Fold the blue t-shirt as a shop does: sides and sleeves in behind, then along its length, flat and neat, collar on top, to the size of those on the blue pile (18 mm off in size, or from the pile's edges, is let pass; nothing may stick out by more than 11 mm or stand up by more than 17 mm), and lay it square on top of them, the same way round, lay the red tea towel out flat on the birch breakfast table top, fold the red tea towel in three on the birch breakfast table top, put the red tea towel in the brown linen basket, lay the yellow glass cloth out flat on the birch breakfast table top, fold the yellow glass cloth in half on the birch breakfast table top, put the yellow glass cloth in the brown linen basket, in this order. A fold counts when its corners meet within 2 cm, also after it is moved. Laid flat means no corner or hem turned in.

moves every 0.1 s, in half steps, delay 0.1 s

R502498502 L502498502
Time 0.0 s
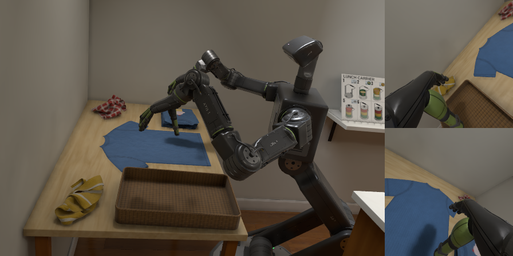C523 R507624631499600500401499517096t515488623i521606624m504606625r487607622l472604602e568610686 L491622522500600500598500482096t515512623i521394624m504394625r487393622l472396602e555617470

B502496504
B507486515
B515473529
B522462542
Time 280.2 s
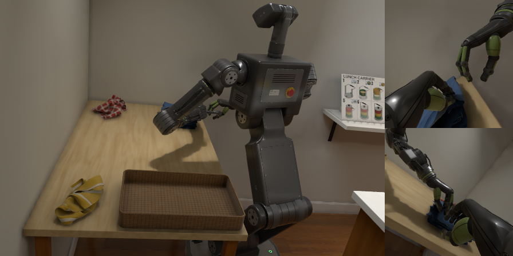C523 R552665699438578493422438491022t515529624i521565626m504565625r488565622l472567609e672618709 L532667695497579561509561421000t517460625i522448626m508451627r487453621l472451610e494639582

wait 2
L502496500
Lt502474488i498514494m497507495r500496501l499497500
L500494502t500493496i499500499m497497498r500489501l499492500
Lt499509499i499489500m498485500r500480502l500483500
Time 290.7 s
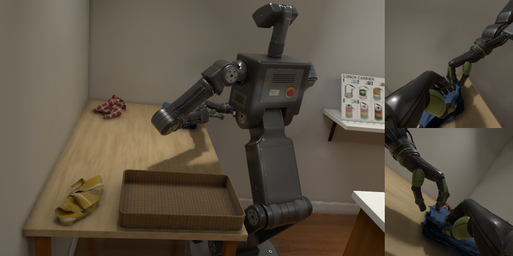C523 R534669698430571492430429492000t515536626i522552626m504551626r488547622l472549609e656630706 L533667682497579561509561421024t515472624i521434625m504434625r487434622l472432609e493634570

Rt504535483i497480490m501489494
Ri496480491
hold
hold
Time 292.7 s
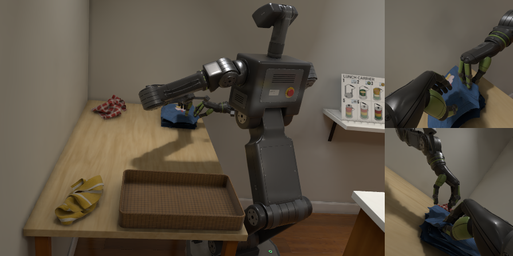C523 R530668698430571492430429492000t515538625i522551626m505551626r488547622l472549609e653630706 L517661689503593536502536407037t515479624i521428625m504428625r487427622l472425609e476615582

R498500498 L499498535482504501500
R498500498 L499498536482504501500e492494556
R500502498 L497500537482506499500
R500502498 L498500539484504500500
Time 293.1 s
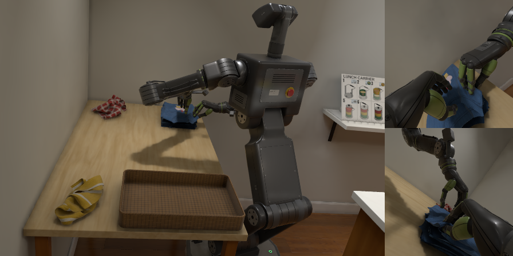C523 R529668698430571492430429492000t515538625i522551626m505551626r488547622l472549609e652630706 L516661695503597525499525403037t515479624i521428625m504428625r487427622l472425609e475614594

R502504498 L500502538484504500500
L503504536484504500500
R502502500 L505508532486504500500
R502502500 L504506526490502501500
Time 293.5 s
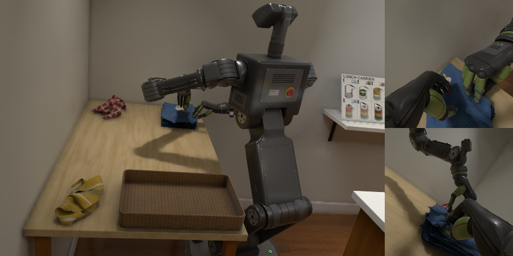C523 R529669698429570492430429492000t515538625i522551626m505551626r488547622l472549609e651631706 L516663704504599511495511401037t515479624i521428625m504428625r487427622l472425609e475614606

L502504516494500501500
L503500508
hold
L502498498500500500500
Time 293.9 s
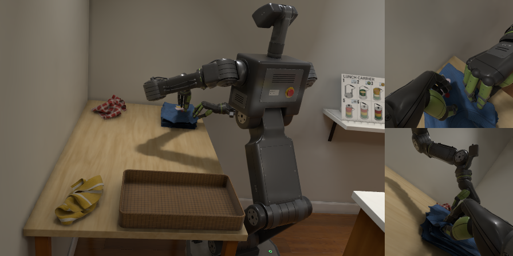C523 R529670698429570492430429492000t515538625i522551626m505551626r488547622l472549609e651631705 L516664707504600507494507400037t515479624i521428625m504428625r487427622l472425609e477614612

hold
hold
L502498500
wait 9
L506498499
L510500501
R502500498 L514502500
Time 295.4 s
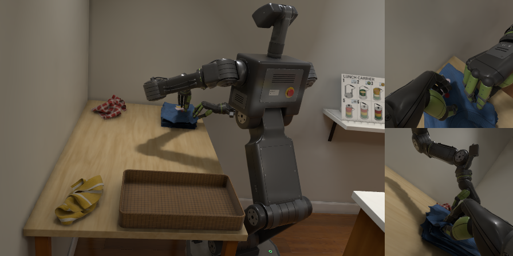C523 R529670698430570492430429492000t515538625i522551626m505551626r488547622l472549609e651631705 L516664707504600506494507400037t515479624i521428625m504428625r487427622l472425609e477614612

L516502500
L514506500
L510510501
L506514501
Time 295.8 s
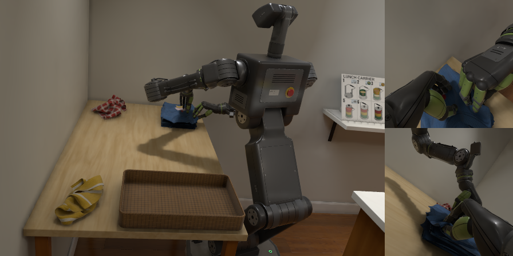C523 R529670698429570492430429492000t515538625i522551626m505551626r488547622l472549609e651631705 L519665707504600506494507400037t515479624i521428625m504428625r487427622l472425609e478616613

L504514499
R502500498 L498512498
L493510497
R500500500 L490508497
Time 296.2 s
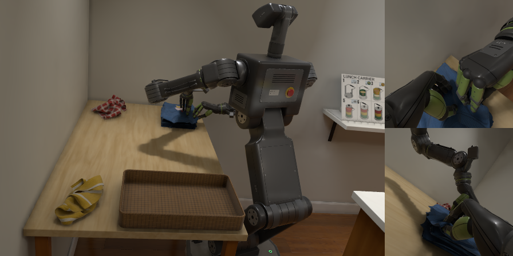C523 R529670698430570492430429492000t515538625i522551626m505551626r488547622l472549609e651631705 L519668707504600506494507400037t515479624i521428625m504428625r487427622l472425609e478617613

R500500500 L488504498
L486500498
R502500498 L488498498
L492498497
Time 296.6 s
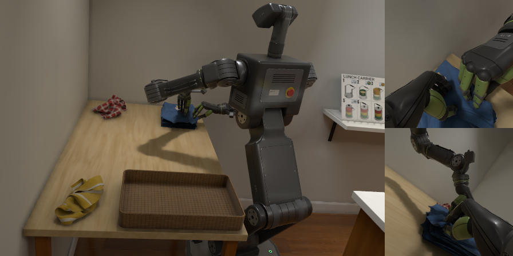C523 R529670698429570492430429492000t515538625i522551626m505551626r488547622l472549609e651631705 L516670707504600506494507400037t515479624i521428625m504428625r487427622l472425609e478617612

R502500500 L495498497
hold
hold
L502498500
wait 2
L502500500
L500502500
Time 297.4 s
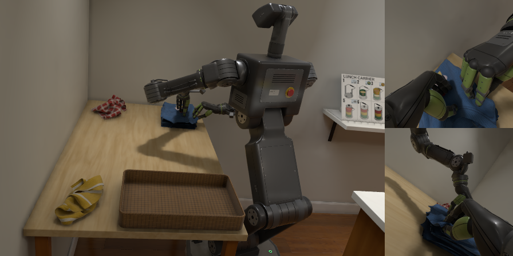C523 R529670698429570492430429492000t515538625i522551626m505551626r488547622l472549609e651631705 L515670707504600506494507400037t515479624i521428625m504428625r487427622l472425609e478617611

L498504498
L493502497
R502502498 L489502496
L490500497
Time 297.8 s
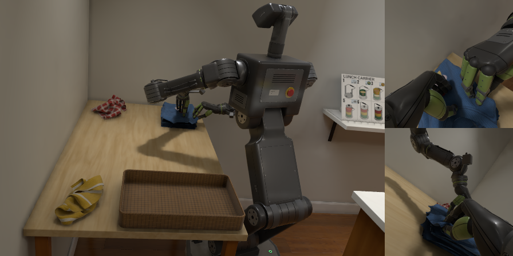C523 R529670698429570492430429492000t515538625i522551626m505551626r488547622l472549609e651631705 L514671707504600506494507400037t515479624i521428625m504428625r487427622l472425609e478617610

L490500497
L488498498
L488498498
R502502500 L490498497
